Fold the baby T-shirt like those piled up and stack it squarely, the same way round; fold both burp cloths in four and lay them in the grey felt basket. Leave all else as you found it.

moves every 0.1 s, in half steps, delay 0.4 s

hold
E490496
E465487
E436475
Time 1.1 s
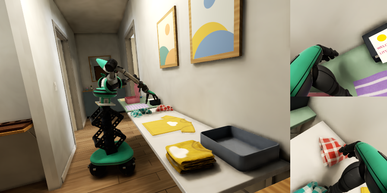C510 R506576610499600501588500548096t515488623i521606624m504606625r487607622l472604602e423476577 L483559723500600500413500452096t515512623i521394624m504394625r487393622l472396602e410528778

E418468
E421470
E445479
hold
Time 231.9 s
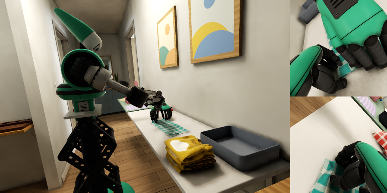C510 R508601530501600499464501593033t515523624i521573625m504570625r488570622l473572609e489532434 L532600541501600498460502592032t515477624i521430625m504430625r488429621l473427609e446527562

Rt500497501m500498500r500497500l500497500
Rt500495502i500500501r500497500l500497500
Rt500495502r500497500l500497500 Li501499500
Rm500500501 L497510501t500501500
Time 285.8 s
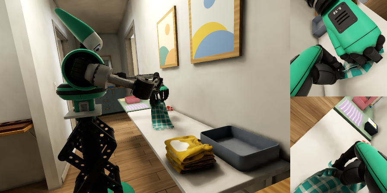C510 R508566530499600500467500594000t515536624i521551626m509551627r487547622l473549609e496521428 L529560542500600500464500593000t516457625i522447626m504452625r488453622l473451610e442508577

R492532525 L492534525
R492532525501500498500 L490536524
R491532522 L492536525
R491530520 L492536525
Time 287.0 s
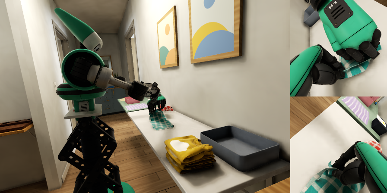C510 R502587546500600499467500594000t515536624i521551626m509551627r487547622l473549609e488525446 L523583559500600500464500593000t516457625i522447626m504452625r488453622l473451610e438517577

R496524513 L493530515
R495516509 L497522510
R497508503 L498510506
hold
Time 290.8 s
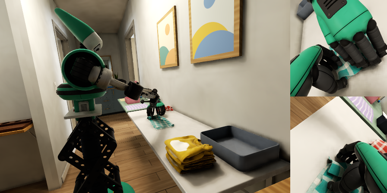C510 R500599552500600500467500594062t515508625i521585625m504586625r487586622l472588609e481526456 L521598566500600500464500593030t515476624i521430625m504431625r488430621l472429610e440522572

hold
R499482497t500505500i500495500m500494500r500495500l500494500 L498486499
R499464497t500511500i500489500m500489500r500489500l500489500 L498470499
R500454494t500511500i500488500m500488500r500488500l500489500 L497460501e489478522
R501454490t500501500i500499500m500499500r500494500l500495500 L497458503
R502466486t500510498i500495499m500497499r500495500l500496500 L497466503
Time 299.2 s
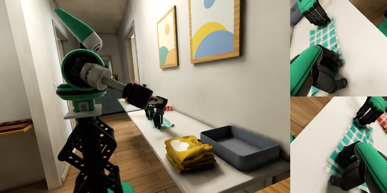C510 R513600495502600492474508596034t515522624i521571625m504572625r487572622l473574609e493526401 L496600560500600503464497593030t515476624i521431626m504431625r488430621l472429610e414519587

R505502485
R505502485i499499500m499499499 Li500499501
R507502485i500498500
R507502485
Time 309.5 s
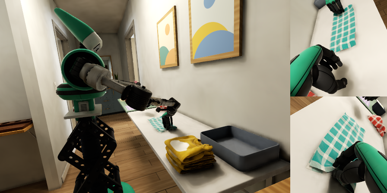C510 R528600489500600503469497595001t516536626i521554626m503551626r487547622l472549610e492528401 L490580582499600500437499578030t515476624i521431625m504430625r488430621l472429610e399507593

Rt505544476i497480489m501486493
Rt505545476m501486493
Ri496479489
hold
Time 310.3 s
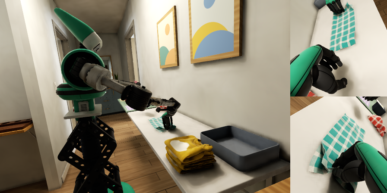C510 R528600488500600503469497595000t515540625i522552626m503548626r487547622l472549610e492528401 L490580582499600500437499578030t515476624i521431625m504430625r488430621l472429610e399507593

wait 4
R498494499497500501500
R497480501496500501500
R498468508494500498500
R496460511494500498500
R496458513492500498500
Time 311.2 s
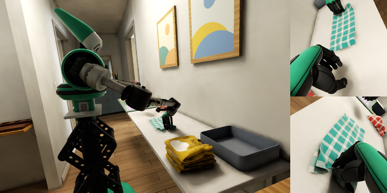C510 R528600488500600503469497595000t515540625i522552626m503548626r487547622l472549610e492528401 L490580582499600500437499578030t515476624i521431625m504430625r488430621l472429610e399507593

R496462513492500498500
R495464517492500499500
R494464519492500498500
R493464523490500497500
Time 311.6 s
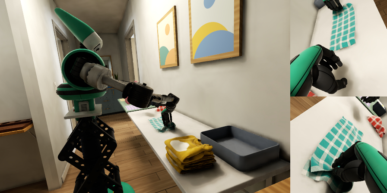C510 R527593490501600498469502595000t514542624i522552626m503548625r487547622l472549610e493525401 L490580582499600500437499578030t515476624i521431625m504430625r488430621l472429610e399507593

R494466525490502497500
R493468529490502497500
R490470532490502497500e513476531
R492472533490502497500t506539478
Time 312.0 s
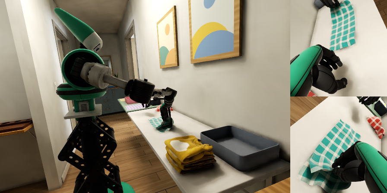C510 R526585494502600492469508595000t514542624i522552626m503548625r487547622l472549610e496521403 L490580582499600500437499578030t515476624i521431625m504430625r488430621l472429610e399507593

R492474533490502497500
R491478535489502496500
R490482537489502496500
R490484539490500497500
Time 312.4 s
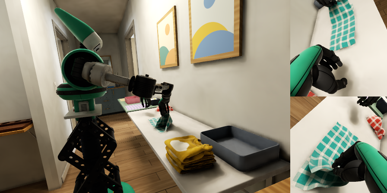C510 R525578500504599485471516594000t514542624i522552626m503548626r487547622l472549610e498517409 L490580582499600500437499578030t515476624i521431625m504430625r488430621l472429610e399507593

R490486539491500495500
R489486541491502495500
R488488543490502497500
R489494541489502496500
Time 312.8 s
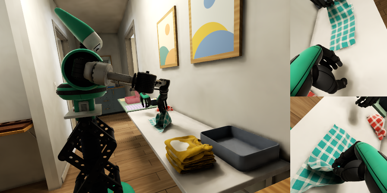C510 R523574507506597476472524593000t514543624i523552626m503548626r487547622l472549610e500513418 L490580582499600500437499578030t515476624i521431625m504430625r488430621l472429610e399507593

R489496541489502496500
R487500540490500497500
R488506538491500495500
R490510537491500495500
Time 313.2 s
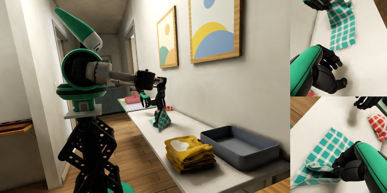C510 R520572516508595469474532591000t514543624i523552626m503548626r487547622l472549610e499511429 L490580582499600500437499578030t515476624i521431625m504430625r488430621l472429610e399507593

R490512539490502497500
R490516539490502497500
R490520537490500497500
R492518531493500496500
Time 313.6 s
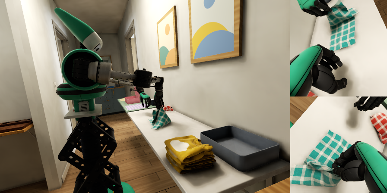C510 R518573524510592461475540588000t514543624i523552626m503548626r487547622l472549610e496509442 L490580582499600500437499578030t515476624i521431625m504430625r488430621l472429610e399507593

R495512522495500496500
R497506510
R499502504
hold
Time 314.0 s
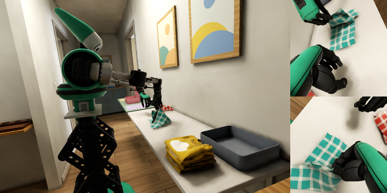C510 R516576532511588454477547585000t514543624i523552626m503549626r487547622l472549610e489509456 L490580582499600500437499578030t515476624i521431625m504430625r488430621l472429610e399507593

hold
hold
hold
R499504504504500501500
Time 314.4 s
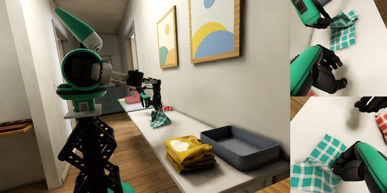C510 R515578534512587453477549584000t514543624i523552626m503549626r487547622l472549610e484509462 L490580582499600500437499578030t515476624i521431625m504430625r488430621l472429610e399507593

R498510508506500502500
R496516513510500503500
R494520519512498502500
R496522520514498502500
R496524520516500503500
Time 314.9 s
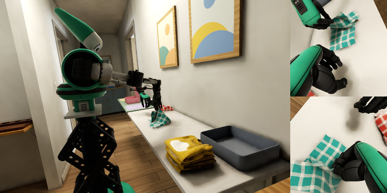C510 R515578535512588455477547585000t514543624i523552626m503549626r487547622l472549610e484509462 L490580582499600500437499578030t515476624i521431625m504430625r488430621l472429610e399507593

R496524518516500503500
R497524516515500505500
R497526516517498505500
R495526517518498504500
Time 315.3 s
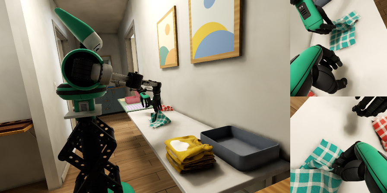C510 R514583539510592463476539589000t514543624i523552626m503549626r487547622l472549610e483511463 L490580582499600500437499578030t515476624i521431625m504430625r488430621l472429610e399507593

R495526515518498504500
R495526515519498506500
R497526516519498506500
R497526516520496504500
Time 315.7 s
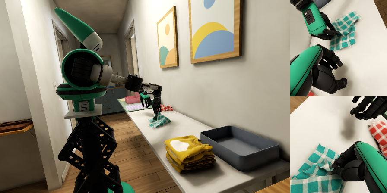C510 R513589543507596474474527593000t514543624i523552626m503549626r487547622l472549610e481515463 L490580582499600500437499578030t515476624i521431625m504430625r488430621l472429610e399507593

R498520512518496504500
R498514508513498504500
R499506504
hold
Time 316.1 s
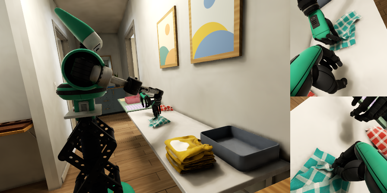C510 R512595547504599488472513595000t514543624i523552626m503549626r487547622l472549610e479519463 L490580582499600500437499578030t515476624i521431625m504430625r488430621l472429610e399507593

R500500500
hold
hold
Rt506537479i496477489
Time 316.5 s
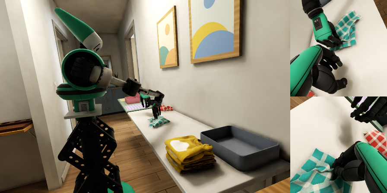C510 R512597549501600496470505595000t514544624i523552626m503549626r487547622l472549610e477521464 L490580582499600500437499578030t515476624i521431625m504430625r488430621l472429610e399507593

Rt504526487i497485493m502495496r500505500l499505500
Rt502503496i498502498m501509499r500510500l498514501
R499498502t501486500i499512500m501516500r500518500l500518500
Rt501482501i500515500m500516500r500513500
Rt501481502i500511499m500511500r501509500
R501500498t500492501i500504499m500504500r501504500l501503499
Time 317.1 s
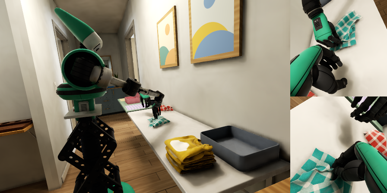C510 R512597549502600496471505595000t514543624i522553626m503549626r487548622l472550610e477521464 L490580582499600500437499578030t515476624i521431625m504430625r488430621l472429610e399507593

Rt500499500
Ri500499500m500499500r500501500
hold
R499498502
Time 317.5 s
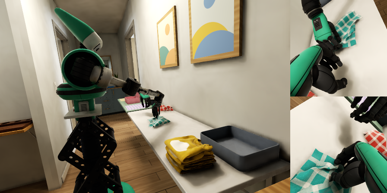C510 R512597549502600496470505595023t515528624i521567626m504566625r487564622l472567610e477520465 L490580582499600500437499578030t515476624i521431625m504430625r488430621l472429610e399507593

hold
hold
R502498501
hold
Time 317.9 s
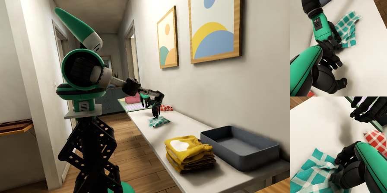C510 R512597549502600496471505595025t515527624i521567625m504567625r488566622l473569609e477520464 L490580582499600500437499578030t515476624i521431625m504430625r488430621l472429610e399507593

hold
hold
R500482500t500497500i500503500m500503500r500503500l500503500 L497500489
R501462498 L493500477
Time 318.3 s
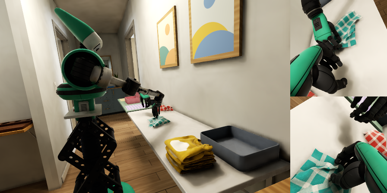C510 R512597550501600496471505595024t515527624i521567625m504566625r488566622l473569609e476520466 L490580582499600500437499578030t515476624i521431625m504430625r488430621l472429610e399507593

R502454492e547494452 L490500467
R504454489e545480458 L489500463
R505464483 L489500461500498500500
R509472480499502502500 L491500463500496500500
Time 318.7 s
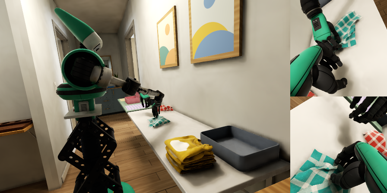C510 R512595550502600496470505595025t515527624i521567625m504567625r488567622l473569609e478520464 L490580581499600500437499577030t515476624i521431625m504430625r488430621l472429610e399507593

R512478475499504502500 L490498465498494499500
R517480468502504501500 L490498465498492499500
R524482459502506501500 L490498465500490500500
R527484454502506501500 L492498466500488500500
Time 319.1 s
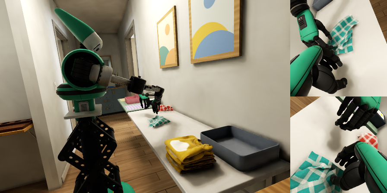C510 R513586548502600496470505595030t515524624i521570625m504569625r488569622l472571609e487518454 L488580573499600500436499577030t515476624i521431625m504430625r488430621l472429610e396506593

R531486449502506501500 L493500468500486500500
R533488443501508503500 L493500470500484500500
R537490436501510503500 L492498472500482500500
R542492429502510501500 L491500474500480500500
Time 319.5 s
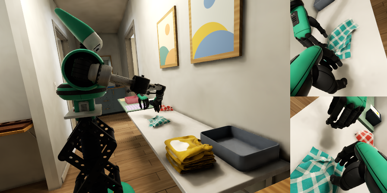C510 R517582541502600496474504596030t515524624i521570625m504569625r488569622l472571609e493517445 L485580566499600500432499573030t515476624i521431625m504430625r488430621l472429610e393505594

R545492424502512501500 L493500475501478498500
R549494419502512501500 L495500477501476498500
R553496414502512501500 L496498480498474499500
R551496411501514503500 L497498482498474499500
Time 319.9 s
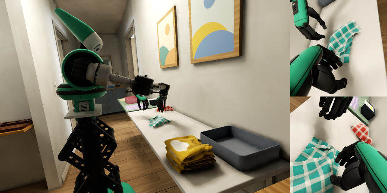C510 R524579529501600498480503598030t515524624i521570625m504569625r488569622l472571609e497517432 L484580559499600500423499564030t515476624i521431625m504430625r488430621l472429610e391503594

R545498424501512503500e500492448 L498498487500478500500
R535498444500508500500 L497500491500482500500
R518498470
R505500491
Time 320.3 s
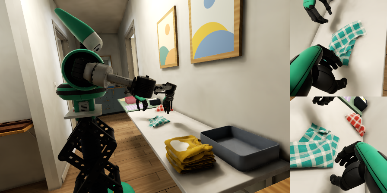C510 R535578511501600499489501599030t515524624i521570625m504569625r488569622l472571609e498518416 L483580555500600500413500549030t515476624i521431625m504430625r488430621l472429610e389502594

hold
hold
B500501500
L500498500 B500508501
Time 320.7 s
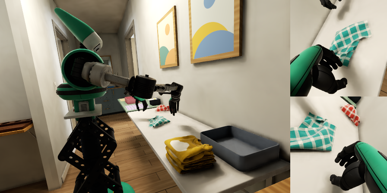C510 R542577498500600500495500600030t515524624i521570625m504569625r488569622l472571609e498517407 L482580552500600500407500538030t515476624i521431625m504430625r488430621l472429610e388502594

B500520501
B500532502
B500539503
B500540503
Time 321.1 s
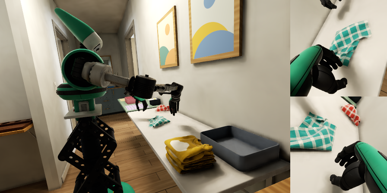C510 R542578499500600500495500600030t515524624i521570625m504569625r488569622l472571609e498517408 L482580553500600500407500538030t515476624i521431625m504430625r488430621l472429610e388502594

B500534502
B500524501
hold
hold
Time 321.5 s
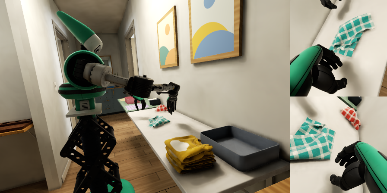C510 R539578511500600500494500600030t515524624i521570625m504569625r488569622l472571609e495517420 L478580565500600500407500537030t515476624i521431625m504430625r488430621l472429610e383502605

hold
hold
hold
hold
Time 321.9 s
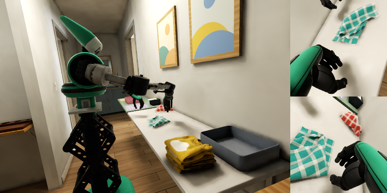C510 R535577523501600499494501600030t515524624i521570625m504569625r488569622l472571609e492517430 L474580576500600499407500537030t515476624i521431625m504430625r488430621l472429610e380502615

hold
hold
hold
hold
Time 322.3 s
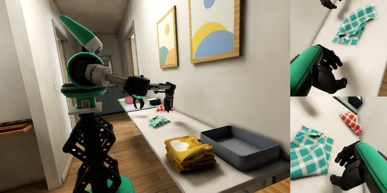C510 R535578522500600500494500600030t515524624i521570625m504569625r488569622l472571609e492517430 L475580575500600500407500537030t515476624i521431625m504430625r488430621l472429610e380502615

R496500505 L516500482t500501500i500499500r500499500l500499500
R492502510 L537502459
R489508513 L556504439
R489514515500502500500 L566508427
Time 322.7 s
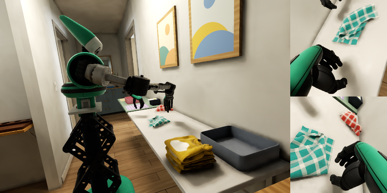C510 R535578522500600500494500600030t515524624i521570625m504569625r488569622l472571609e492517430 L475580575500600500407500537030t515476624i521431625m504430625r488430621l472429610e380502615

R489520515 L564514428
R489524513 L557520437
R491530510 L546524450
R493534508 L537528459501502498500
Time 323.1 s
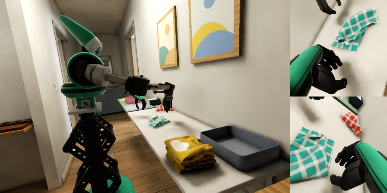C510 R534578524500600500494500600030t515524624i521570625m504569625r488569622l472571609e492517431 L482581567500600500407500537032t515477624i521430625m504430625r488429621l472428610e388508615

R497544503 L527538471
R497552501 L519546481
R499552502 L512546489e517518487
R500546500 L506540496
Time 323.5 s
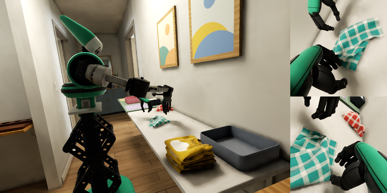C510 R531584526500600500495500600030t515524624i521570625m504569625r488569622l472571609e491520433 L494585554499600500407499537032t515477624i521430625m504430625r488429621l472428610e403520609

R498526499 L503524499
hold
R500498500
hold
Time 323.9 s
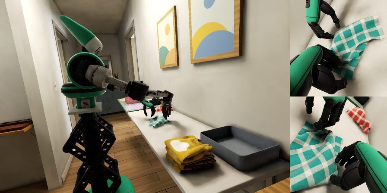C510 R531594527500600500495500600030t515524624i521570625m504569625r488569622l472571609e489525437 L499594549500600500407500538032t515477624i521430625m504430625r488429621l472428610e409525605

R500500500
R500504500 L500504500
R500506500 L500510500
R500504500
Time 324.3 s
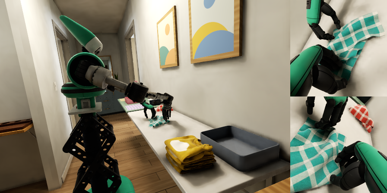C510 R531598527500600500495500600030t515524624i521570625m504569625r488569622l472571609e488526438 L499597549500600500407500538032t515477624i521430625m504430625r488429621l472428610e410526604

hold
hold
hold
R500502500
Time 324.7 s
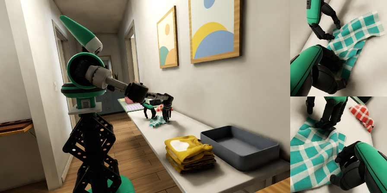C510 R531599527500600500495500600030t515524624i521570625m504569625r488569622l472571609e488527438 L499598549500600500407500538032t515477624i521430625m504430625r488429621l472428610e410527604

R500506500
R500508500
R500506500
R500506500
R501508498
R501508498i500500501
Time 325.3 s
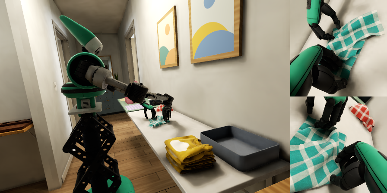C510 R531600527500600500495500600030t515524624i521570625m504569625r488569622l472571609e488527439 L499599549500600500407500538032t515477624i521430625m504430625r488429621l472428610e410527604

hold
hold
hold
R499510496i500502501
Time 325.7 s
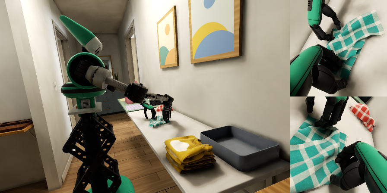C510 R531600527500600500495500600030t515524624i521569625m504569625r488569622l472571609e488527439 L499599549500600500407500538032t515477624i521430625m504430625r488429621l472428610e410527604

hold
L500502500
Ri500503500
L502502501
L502502501
Ri500503501 L502502501
L500504500
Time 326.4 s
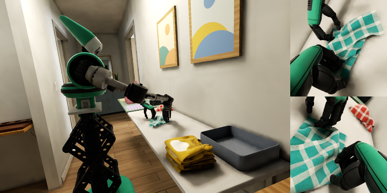C510 R531600527500600501495499600030t515524624i521568626m504569625r488569622l472571609e487528439 L499599549500600500407500538032t515477624i521430625m504430625r488429621l472428610e410527604

hold
Ri501503501
Ri501504501
hold
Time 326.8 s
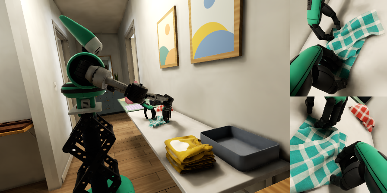C510 R531600527500600501495499600030t515524624i521568625m504569625r488569622l472571609e487528439 L499599549500600500407500538032t515477624i521430625m504430625r488429621l472428610e410527604

hold
Ri500504501 L499502502
L499502504
L496502505
Ri500504501 L492502506
L491502508
L491502508
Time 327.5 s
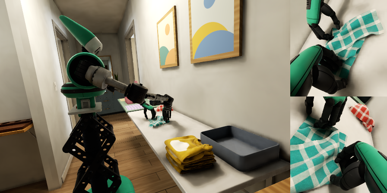C510 R531600527500600501495499600030t515524624i521569625m504569625r488569622l472571609e487528439 L499600549500600500407500538032t515477624i521430625m504430625r488429621l472428610e410527604

L491502510
L489502509i501501500
Ri500504501 L489502507
L491504508
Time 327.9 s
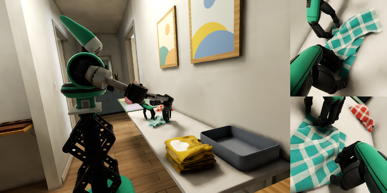C510 R531600527500600501495499600030t515524624i521569625m504569625r488569622l472571609e487528439 L498600550500600500407500538032t515477624i521429625m504430625r488429621l472428610e408527605

Ri500505501 L491504510i500502500
L489502509
L491502508
L494502506
